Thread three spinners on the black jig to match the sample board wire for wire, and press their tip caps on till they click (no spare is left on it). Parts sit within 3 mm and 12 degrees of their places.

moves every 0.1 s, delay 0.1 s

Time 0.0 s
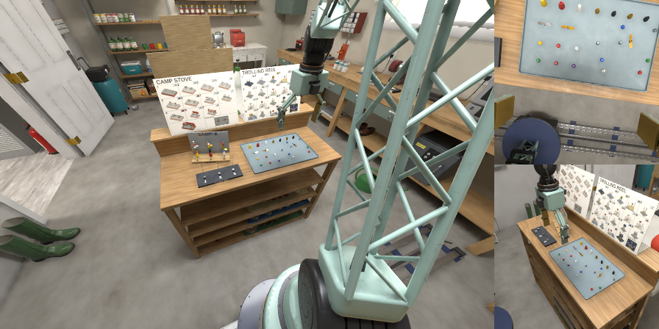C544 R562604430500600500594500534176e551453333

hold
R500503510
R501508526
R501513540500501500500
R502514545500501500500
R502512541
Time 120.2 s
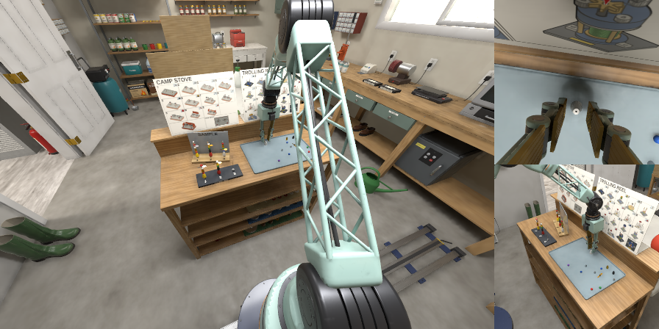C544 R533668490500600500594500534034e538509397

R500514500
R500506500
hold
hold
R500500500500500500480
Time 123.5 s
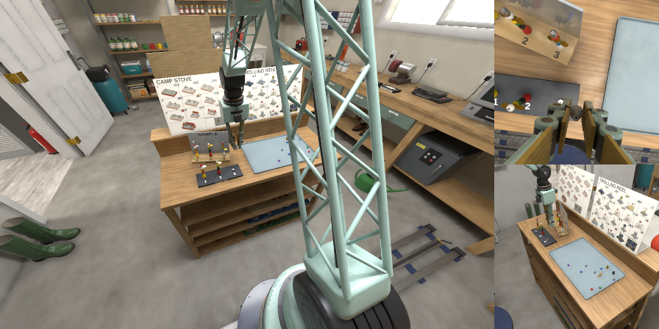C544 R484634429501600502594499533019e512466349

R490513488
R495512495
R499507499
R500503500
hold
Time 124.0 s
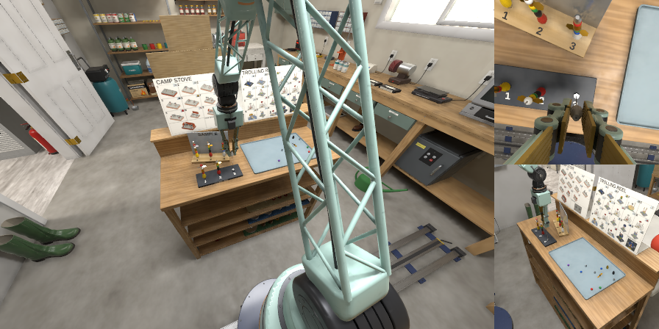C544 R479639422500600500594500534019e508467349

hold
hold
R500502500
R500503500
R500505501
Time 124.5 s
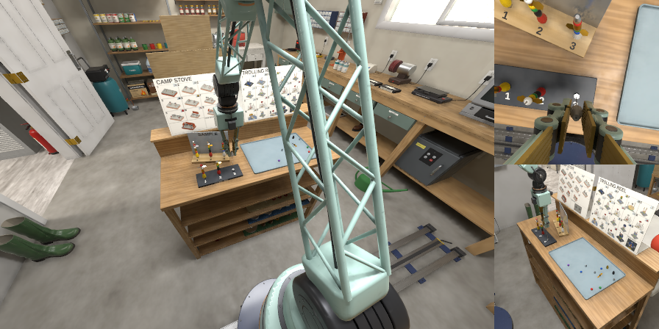C544 R479640422500600500594500534019e508467350

R500505500
R500504500
R500502500
hold
hold
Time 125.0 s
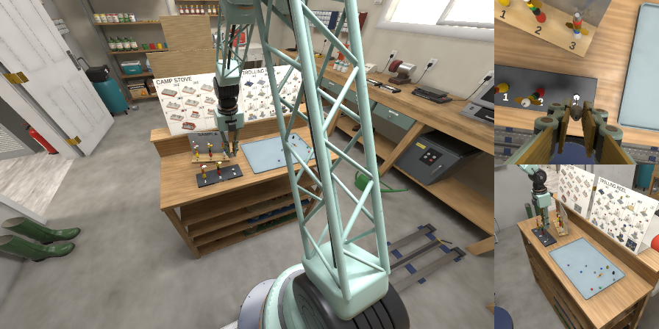C544 R479642422500600500594500534019e508468351

hold
R500512500
R500525500
R500535501
R500537500
R500535500
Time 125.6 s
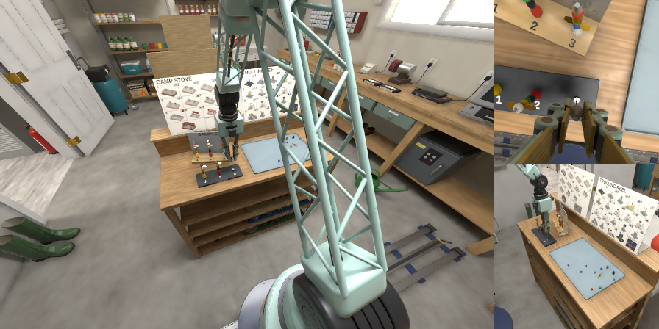C544 R479651422500600499594500534019e505473357

R500532500
R500524499
R500517500501500500515
R500508500
hold
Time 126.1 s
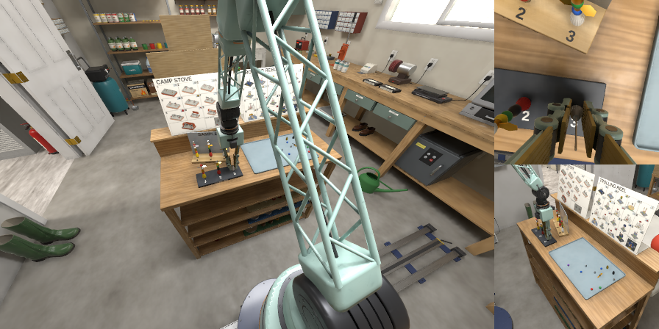C544 R479666422500600500594500534019e502481365

hold
hold
hold
R500482500500500500494
R500464500
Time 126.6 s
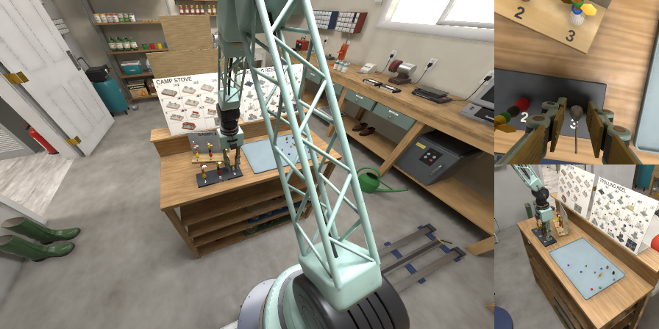C544 R479667422500600500594500534034e502481366

R500451499
R500450500
R501452500
R503458501
R511472506
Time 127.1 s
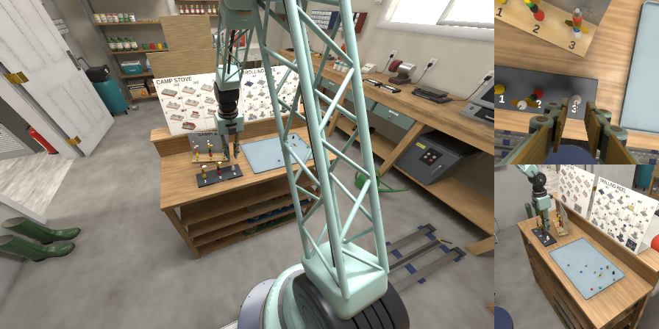C544 R479643422500600501594500534028e507468351

R521481509
R534494515
R544503519
R549510522
R549512522
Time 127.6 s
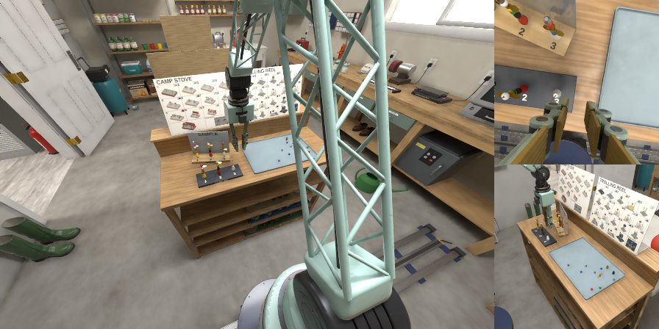C544 R490634427500600500594500534028e517465350

R549514522
R549516522
R550516521
R550516521
R549516521
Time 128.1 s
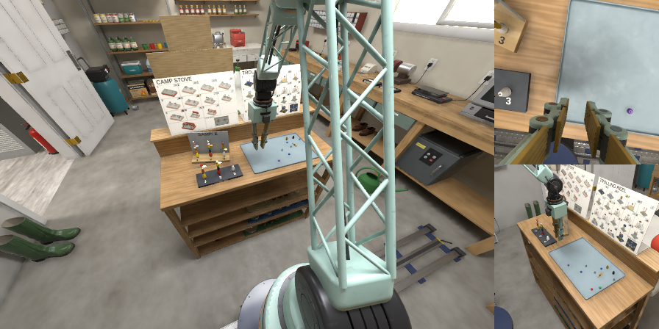C544 R520642440499600499594502534028e531471361

R549517521
R549517521
R549516521
R549516522
R548518521
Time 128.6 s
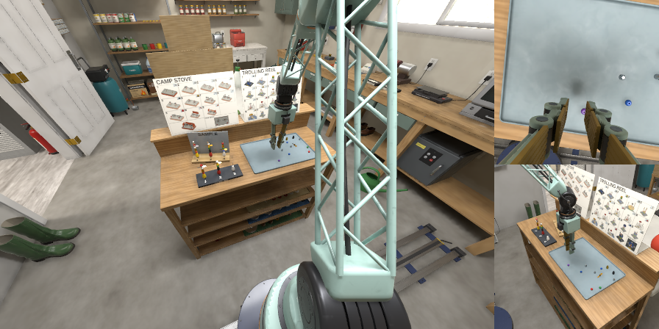C544 R547650451499600499594502534028e546479372

R544520520
R539523517
R527525512
R516527507
R506522503
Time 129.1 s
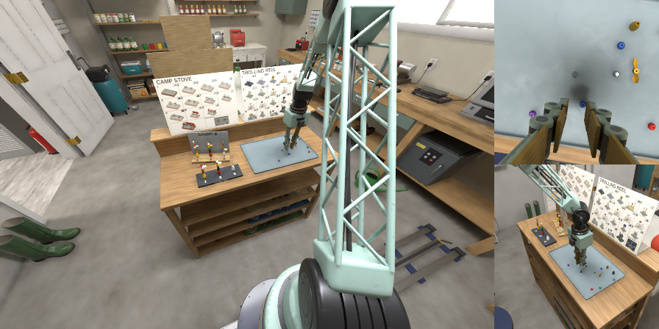C544 R568662460498600499594502534028e559491382

R501516501
R499508500
hold
hold
hold
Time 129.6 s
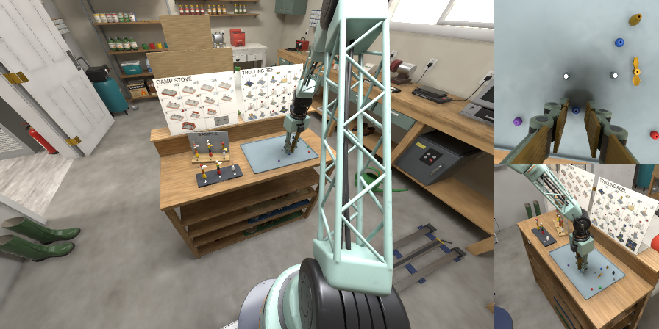C544 R570669461500600500594500534028e560495385

R500508500
R500514500
R500512500500500500481
hold
hold
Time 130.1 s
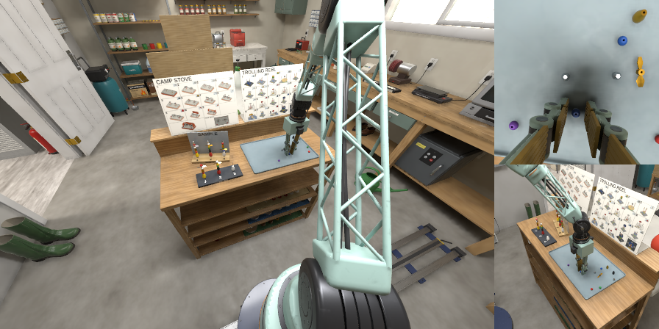C544 R570673461500600500594500534028e560497387

hold
hold
hold
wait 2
R500486500
R499471500
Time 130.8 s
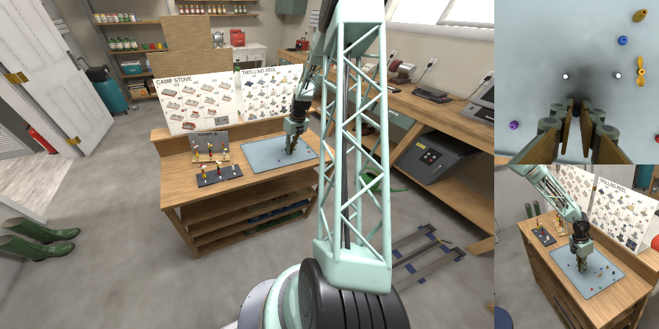C544 R570673461500600500594500534012e560497387

R492465496
R484470493
R471474488
R461476483
R454481481
